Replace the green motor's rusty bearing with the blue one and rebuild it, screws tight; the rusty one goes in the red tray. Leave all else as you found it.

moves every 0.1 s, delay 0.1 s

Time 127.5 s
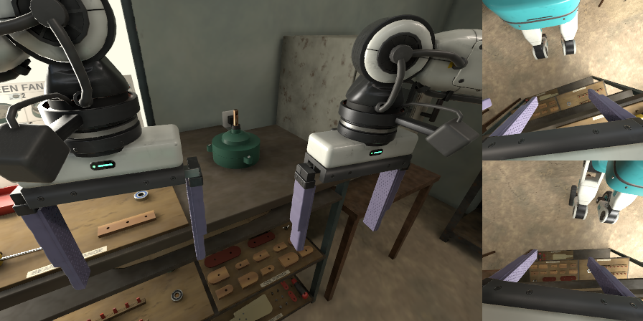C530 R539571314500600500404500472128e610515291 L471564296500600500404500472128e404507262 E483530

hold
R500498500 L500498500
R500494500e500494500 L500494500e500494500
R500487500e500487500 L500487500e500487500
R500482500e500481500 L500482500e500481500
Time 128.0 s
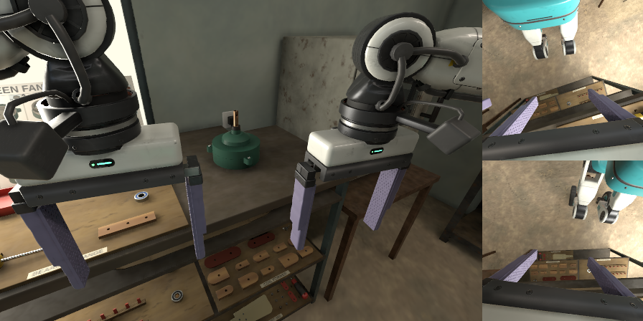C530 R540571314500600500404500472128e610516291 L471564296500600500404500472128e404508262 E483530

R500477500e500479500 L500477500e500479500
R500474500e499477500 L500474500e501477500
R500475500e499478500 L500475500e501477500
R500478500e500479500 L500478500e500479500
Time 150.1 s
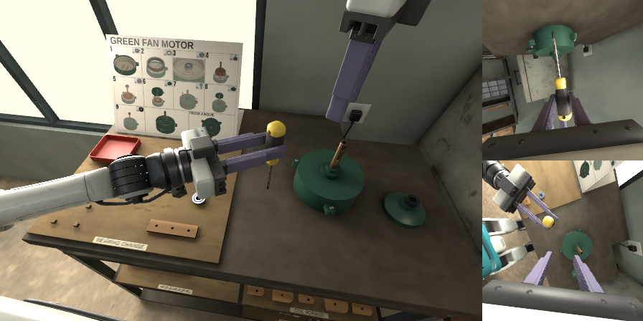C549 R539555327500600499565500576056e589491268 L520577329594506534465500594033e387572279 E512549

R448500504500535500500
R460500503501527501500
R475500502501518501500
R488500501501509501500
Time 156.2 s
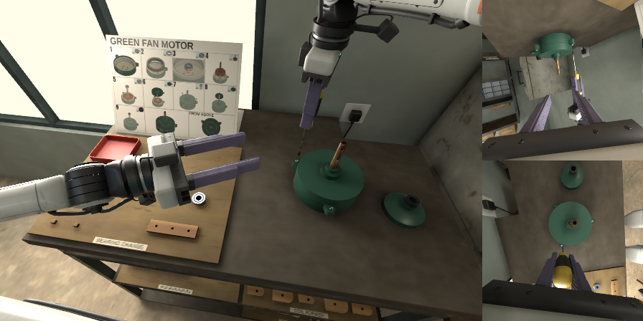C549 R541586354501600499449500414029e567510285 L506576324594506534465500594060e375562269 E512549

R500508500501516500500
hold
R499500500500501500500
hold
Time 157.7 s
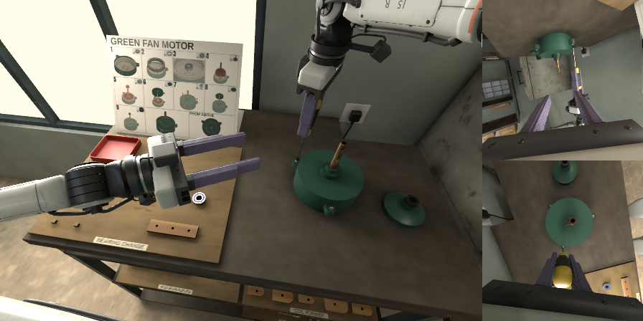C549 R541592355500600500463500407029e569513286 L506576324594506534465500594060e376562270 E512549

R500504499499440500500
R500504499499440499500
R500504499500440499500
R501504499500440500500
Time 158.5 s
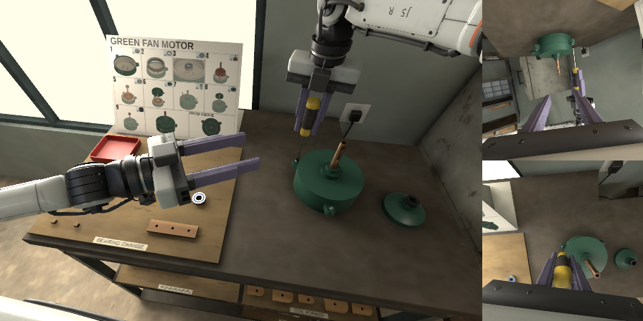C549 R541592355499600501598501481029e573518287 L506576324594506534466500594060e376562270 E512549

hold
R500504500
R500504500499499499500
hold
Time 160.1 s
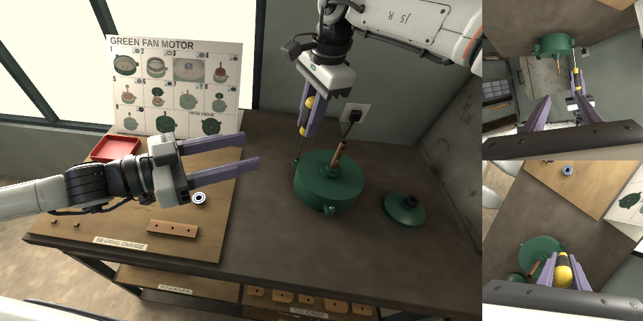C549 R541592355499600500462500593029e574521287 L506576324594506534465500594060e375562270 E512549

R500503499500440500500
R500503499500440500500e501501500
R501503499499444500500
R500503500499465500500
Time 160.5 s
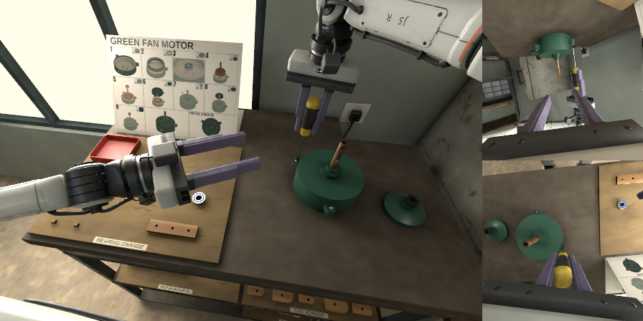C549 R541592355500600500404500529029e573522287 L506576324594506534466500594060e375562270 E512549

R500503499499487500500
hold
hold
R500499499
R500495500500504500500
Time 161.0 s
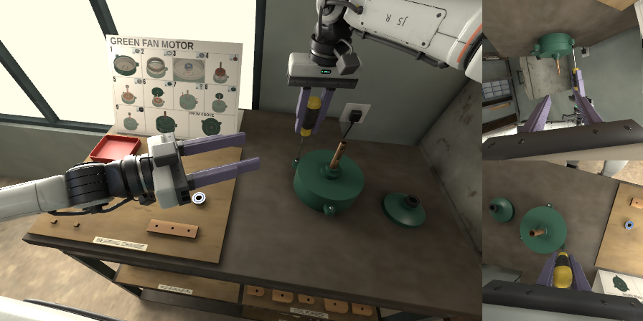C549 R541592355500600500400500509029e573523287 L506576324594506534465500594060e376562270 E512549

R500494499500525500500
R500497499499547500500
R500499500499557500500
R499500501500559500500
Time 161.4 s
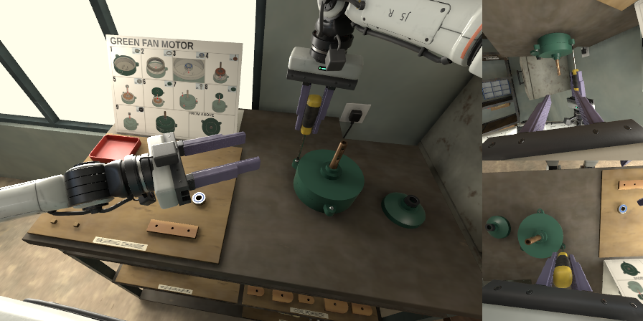C549 R541590355500600499410500544029e573522287 L506576324594506534466500594060e375562270 E512549

R499499501500559499500
R500499500500559500500e499494500
R500500500500559500500
R500500500500559500500
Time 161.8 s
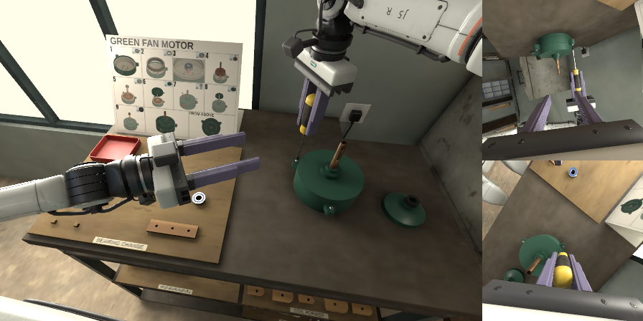C549 R541590355499600499477501597029e572520287 L506576324594506534465500594060e376562269 E512549

R500500500500560500500
R500500500500560500500
R500500500500559500500
R500499500500559499500
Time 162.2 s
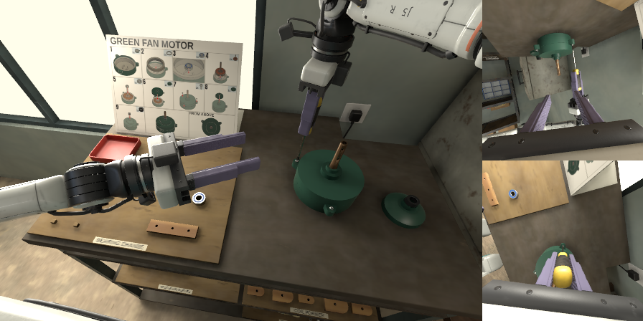C549 R541590355499600499562501579029e573519287 L506576324594506534465500594060e376562269 E512549

R500500500500559499500
R500500500500559500500e498493499
R500500500500560500500
R500499500500560500500
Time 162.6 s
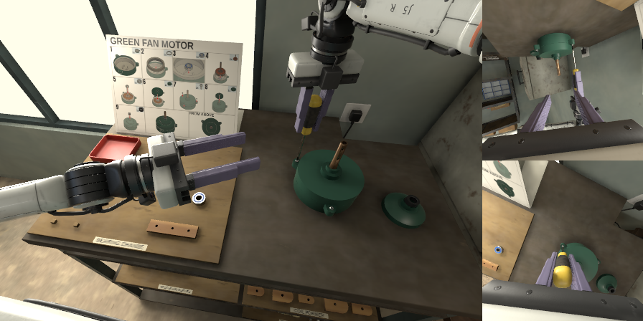C549 R541590355499600500600501502029e572517286 L506576324594506534466500594060e376562269 E512549

R500499500500559500500
R500499500500559500500
R500500500500559500500
R500500500499559499500
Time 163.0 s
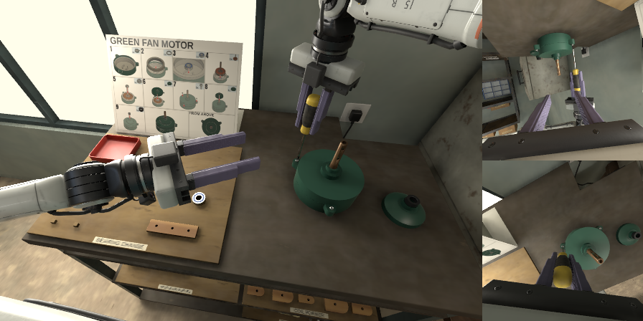C549 R541590355499600501564501423029e572515286 L506576324594506534466500594060e375562270 E512549

R500500500499560500500
R500500500500556500500e494494500
R501504499500534500500
R500506500500508500500
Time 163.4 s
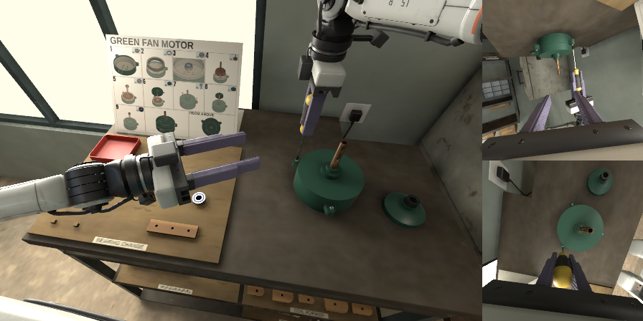C549 R541590355500600500482500402029e569513286 L506576324594506534465500594060e375562269 E512549

R500505500500477500500
R500503500500453500500
R500503500500442500500
R500502500500440500500
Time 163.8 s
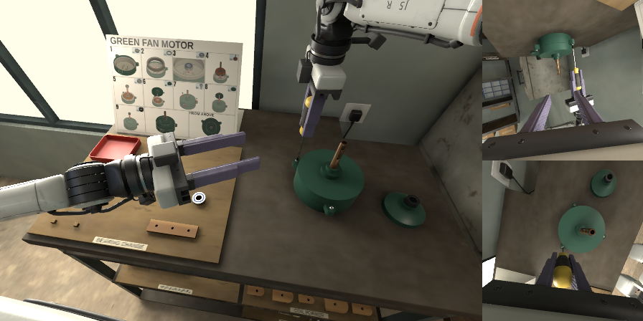C549 R541591355500600501507501400029e570514286 L506576324594506534465500594060e376562270 E512549

R500502500500440500500
R500502500499440500500
R500502500499440500500
R500502499500440501500
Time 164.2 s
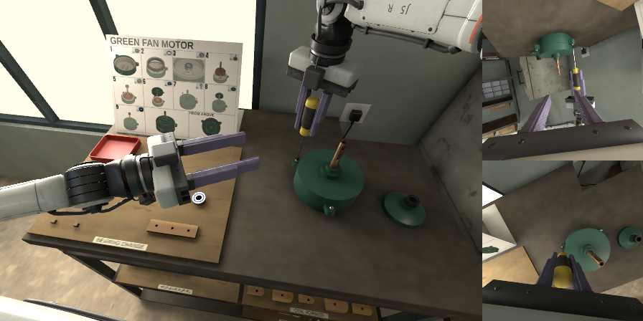C549 R541591355500600500582500443029e571516286 L506576324594506534465500594060e375562270 E512549

R500502499500440501500
R500502499500440501500
R500502500499440500500e498503500
R500502500499440500500
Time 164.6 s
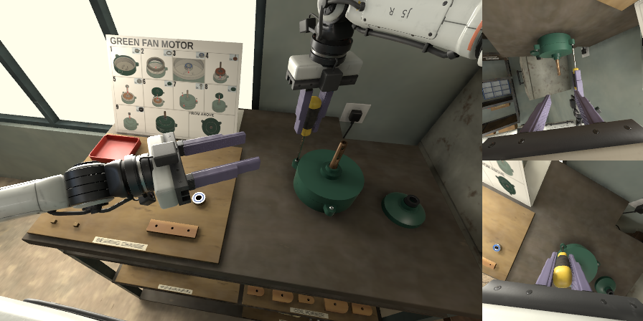C549 R541591355499600501596501528029e573518287 L506576324594506534466500594060e375562270 E512549

R500502499500440500500
R500502499500440500500
R500502499499440500500
R500502499499440500500
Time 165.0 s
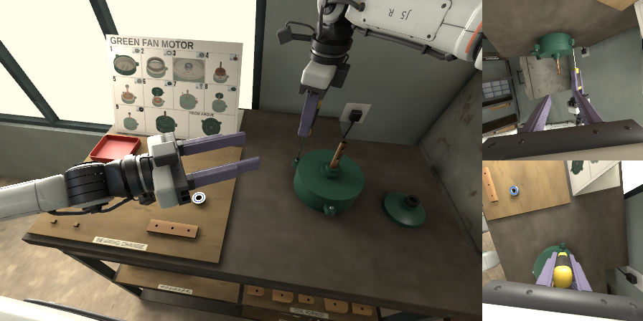C549 R541591355499600500539500592029e573520287 L506576324594506534466500594060e375562270 E512549

R500502499500440500500
R501502499499440500500
R501502500499440500500
R500502500499440500500
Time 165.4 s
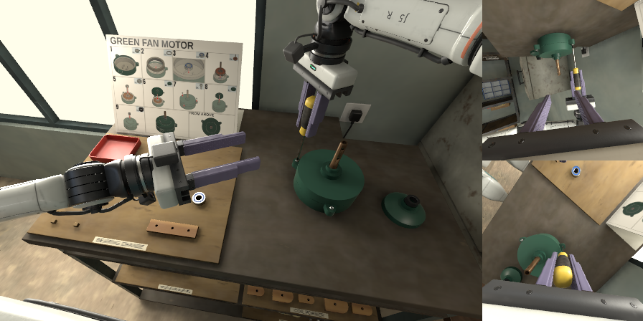C549 R541591355500600500452500588029e573521287 L506576324594506534466500594060e375562270 E512549

R500502499500440500500
R500502499500444500500
R501502500499464500500
hold
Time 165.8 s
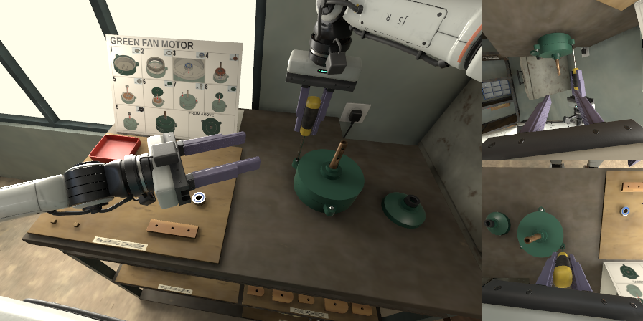C549 R541591355500600500402500520029e573523287 L506576324594506534466500594060e375562270 E512549

hold
R500502499
hold
R500498499
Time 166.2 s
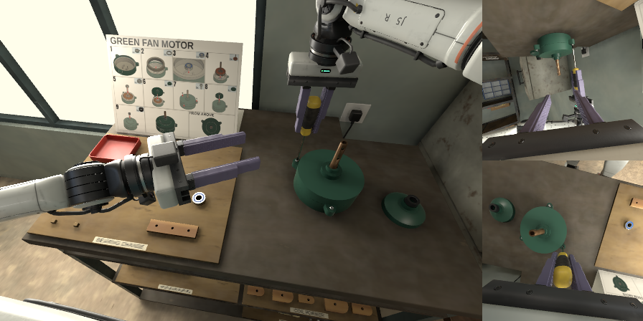C549 R541591355500600499400500509029e573523287 L506576324594506534465500594060e375562270 E512549

R500495499500504500500
R500495499500524500500e499492499
R500497500500547500500
R500499501500558500500
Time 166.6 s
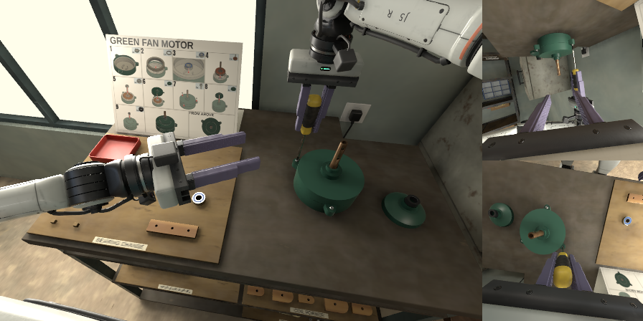C549 R541590354500600499403501524029e573522287 L506576324594506534466500594060e375562270 E512549

R500500500500559500500
R500500500500559500500
R500499500500559500500
R500500500500559500500
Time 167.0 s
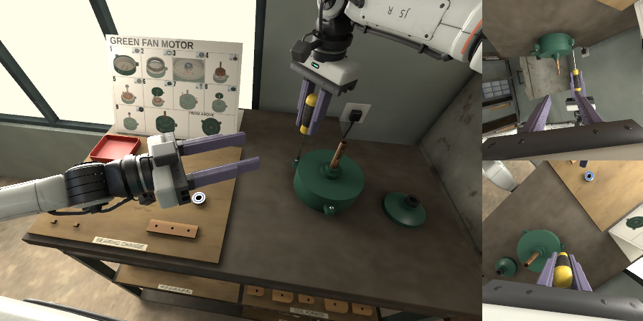C549 R541590355500600499456501590029e572520287 L506576324594506534465500594060e375562270 E512549

R500500500500559500500
R500499500500560500500
R500499500500560500500
R500500500500559500500
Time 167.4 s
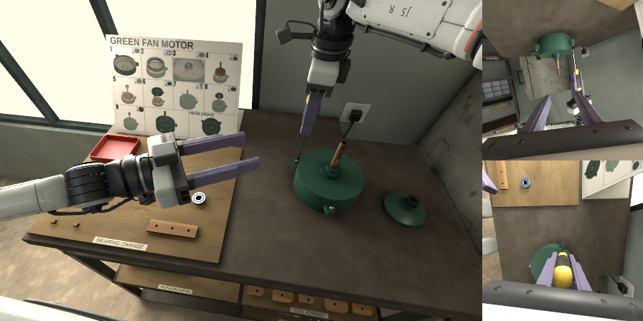C549 R541590355499600499543501590029e573519287 L506576324594506534465500594060e375562269 E512549

R500500501500559500500e498493499
R500500500500559500500
R499499500500559499500
R500500500500560499500
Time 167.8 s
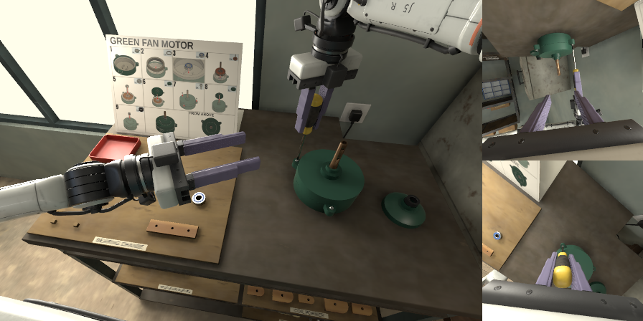C549 R541590355499600500597501524029e572517286 L506576324594506534465500594060e376562270 E512549

R500500501500560500500
R500500500500559500500
R500499500500559500500
R500499500500559499500
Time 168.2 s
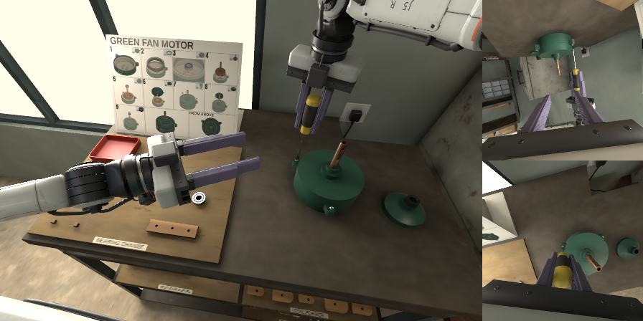C549 R541590355499600500579501439029e571516286 L506576324594506534465500594060e375562269 E512549

R501499500500559500500
R500500500500560500500
R500501499500556500500e494494500
R500504499499534500500
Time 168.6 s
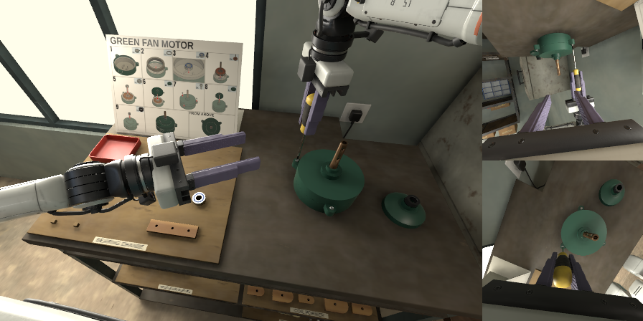C549 R541590355500600500491500400029e569513286 L506576324594506534466500594060e375562270 E512549

R500506500500508500500
R500505500500477500500
R500502500500453500500
R500502500500442500500
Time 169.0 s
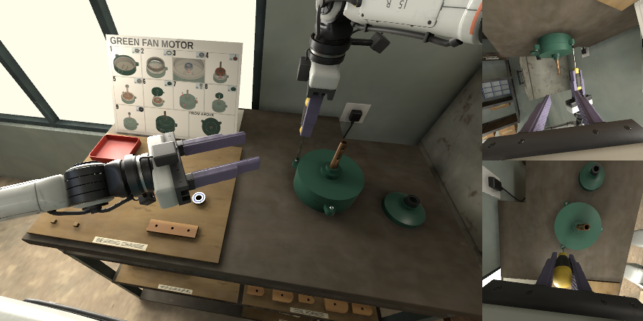C549 R541591355501600501496501400029e570514286 L506576324594506534466500594060e375562270 E512549

R500502500500440500500
R500502500499440500500
R500502500499440501500
R500502499500439501500
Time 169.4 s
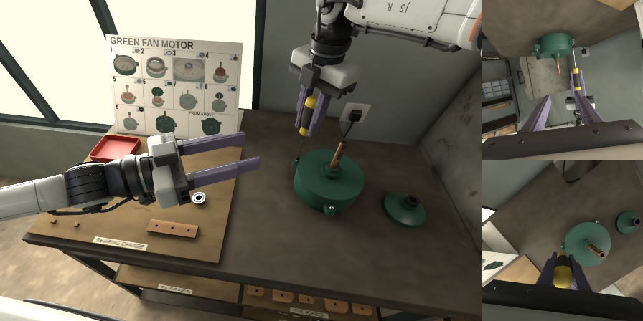C549 R541591355500600500567500426029e571516286 L506576324594506534465500594060e375562270 E512549

R500502499500439501500
R500502499500440500500
R500502500500440500500e501503501
R500502500499439500500
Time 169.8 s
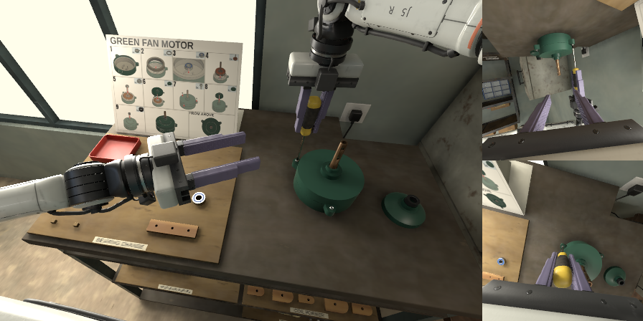C549 R541591355500600501600500505029e573518287 L506576324594506534465500594060e375562270 E512549

R500502500499439500500
R500502499500440500500
R501502499500440501500
R501502499499439501500
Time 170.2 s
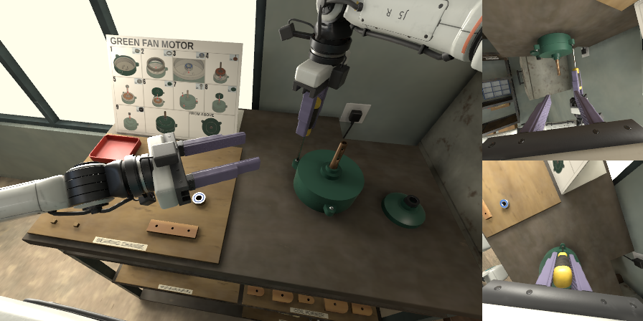C549 R541591355500600500558500581029e573520287 L506576324594506534465500594060e376562270 E512549

R500502500499439500500
R500502499500440500500
R500502499500440500500
R500502499500439500500
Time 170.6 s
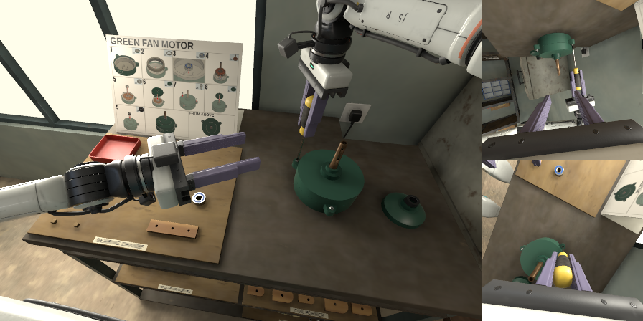C549 R541591355500600499473500596029e573521287 L506576324594506534465500594060e376562270 E512549

R500502500499439500500
R501502500499440500500e499501499
R500502499500444500500
R500502499500464500500
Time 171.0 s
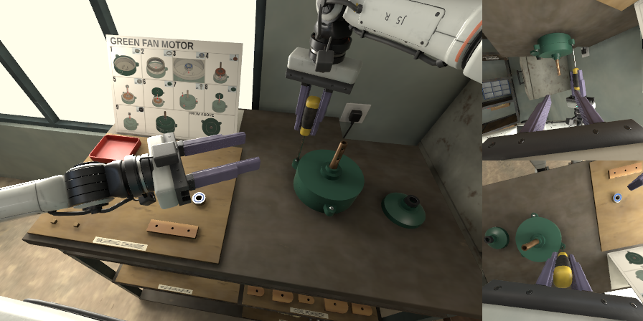C549 R541591355500600499408500539029e573522287 L506576324594506534465500594060e376562270 E512549

hold
R500502500499497500500
hold
hold
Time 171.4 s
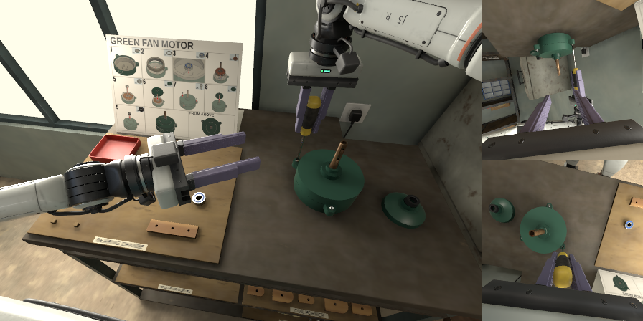C549 R541591355500600499400500509029e573522287 L506576324594506534465500594060e376562270 E512549

R500498499
R500495499500504500500
R500495499500524500500
R500497500500547500500
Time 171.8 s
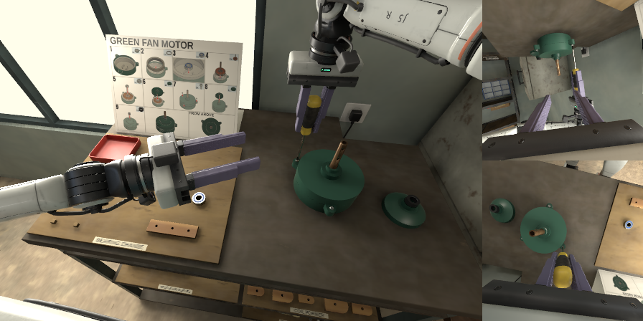C549 R541590355500600499401500516029e573522287 L506576324594506534465500594060e375562269 E512549

R500499500500557500500
R500500500500559500500
R500500500500559500500
R500500500500559500500
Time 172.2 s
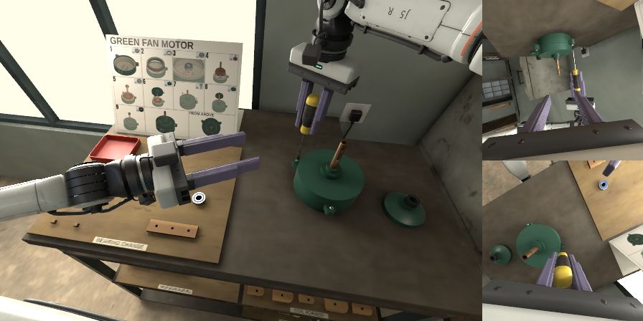C549 R541590355500600499437501578029e573521287 L506576324594506534465500594060e375562269 E512549

R499500500500560500500
R500500500500560500500e499493499
R500499500500559500500
R500499501500559500500
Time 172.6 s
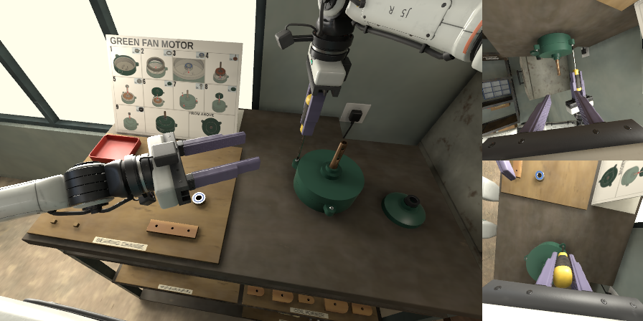C549 R541590355499600499522501598029e573519287 L506576324594506534465500594060e375562269 E512549

R499500500500559500500
R500500500500559500500
R500499500500559500500
R500499500500560500500
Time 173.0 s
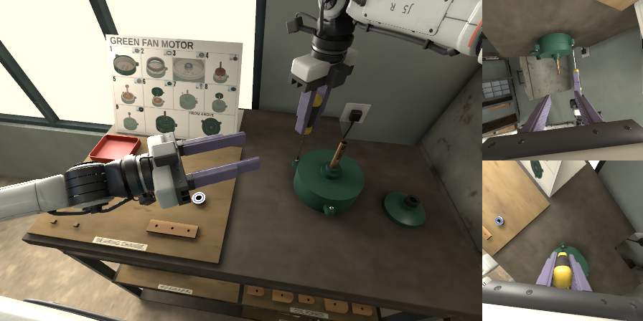C549 R541590355499600500589501545029e572518286 L506576324594506534465500594060e375562269 E512549

R500500500500560499500
R500500500500559499500
R500500501500559500500
R501499501500559500500e496493498
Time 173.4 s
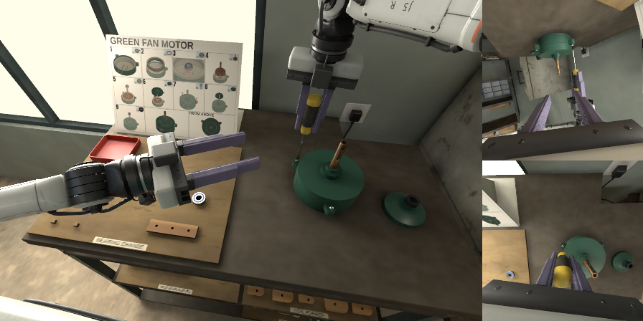C549 R541590355500600500591500458029e572516286 L506576324594506534465500594060e375562270 E512549

R501499500500560500500
R500499500500560500500
R500500499500559500500
R500501500499555500500
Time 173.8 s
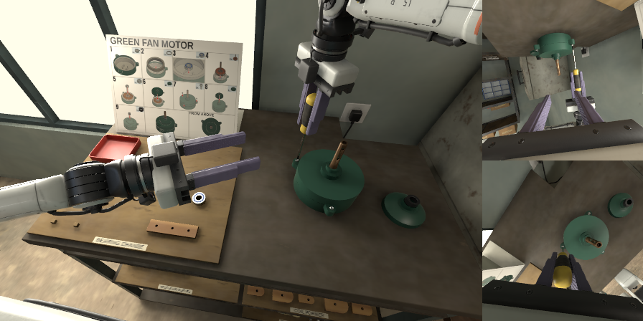C549 R541590355500600501524501403029e570514286 L506576324594506534466500594060e376562270 E512549

R500504500499535500500
R500507499500508500500
R500505499500477500500
R500502500500453500500
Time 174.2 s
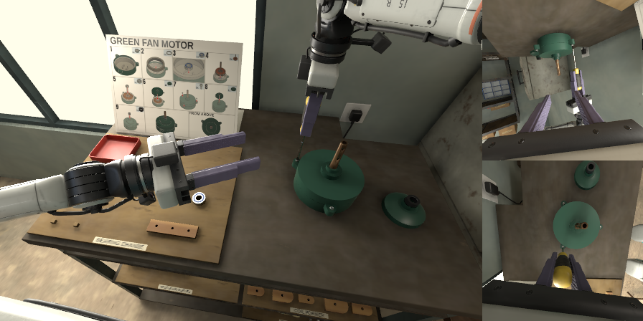C549 R541591355500600500474501404029e570513286 L506576324594506534465500594060e376562269 E512549

R500502500499442500500
R500502500500440500500
R500502500500440500500
R500502500500440500500
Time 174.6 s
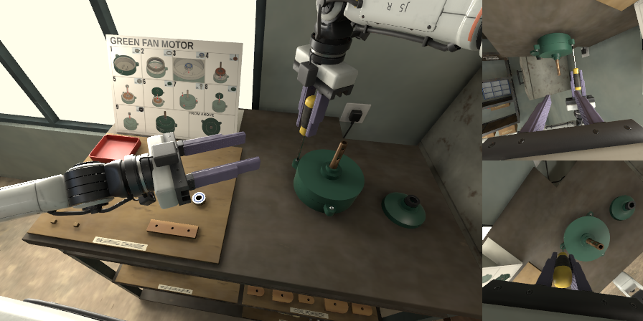C549 R541591355500600501549500413029e571515286 L506576324594506534465500594060e376562270 E512549

R500502500499439501500e502503499
R500502500499439501500
R500502499500440500500
R500502499500440500500
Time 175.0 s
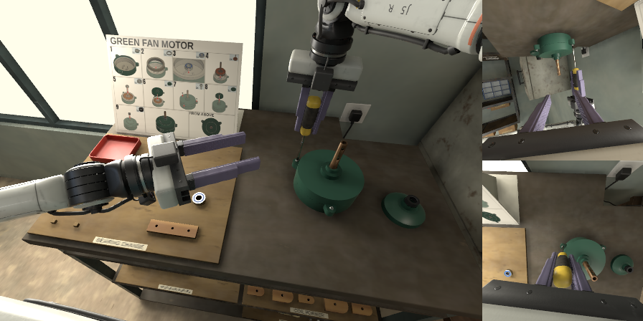C549 R541591355499600500599501484029e571517287 L506576324594506534465500594060e375562270 E512549

R500502499499440501500
R500502500499440501500
R500502499500440500500
R500502499500440500500
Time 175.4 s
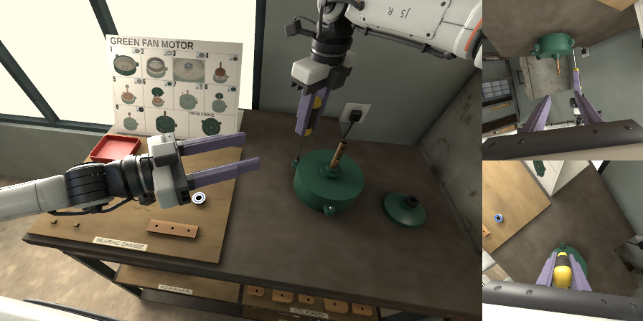C549 R541591355499600500575501566029e572519287 L506576324594506534465500594060e375562270 E512549

R500502499499439500500
R500502500499440500500
R500502499499440500500
R501502499499440501500
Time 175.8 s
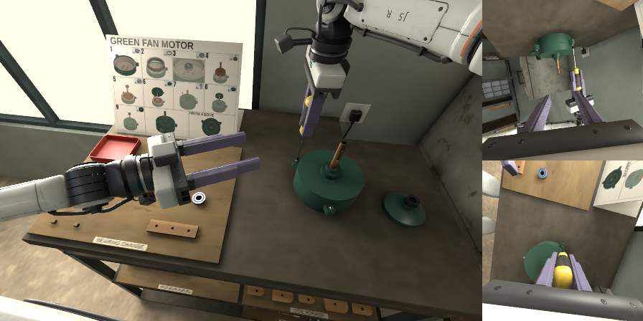C549 R541591355500600499484501599029e573521287 L506576324594506534465500594060e376562270 E512549

R501502499499440501500
R500502499500440500500
R500502499500439500500e499500501
R500502500499443500500
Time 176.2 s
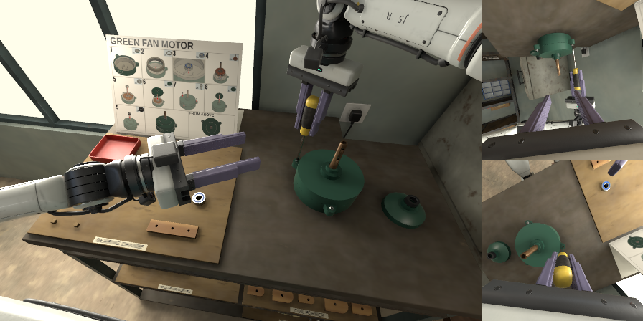C549 R541591355500600500419500559029e573522287 L506576324594506534466500594060e375562270 E512549

R500502500499465500500
R500502499500487500500
hold
hold
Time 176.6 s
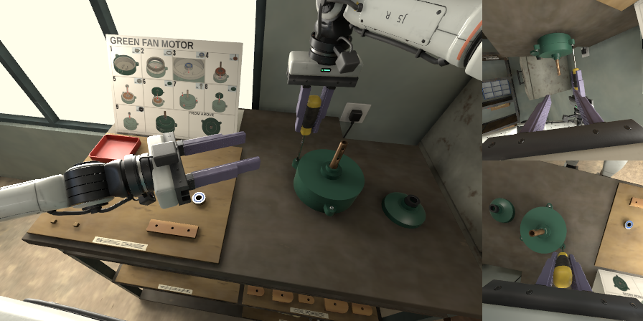C549 R541591355500600500400500509029e573522287 L506576324594506534466500594060e376562270 E512549

R500498500
R500495500499504500500
R500495500499525500500
R500497500500547499500
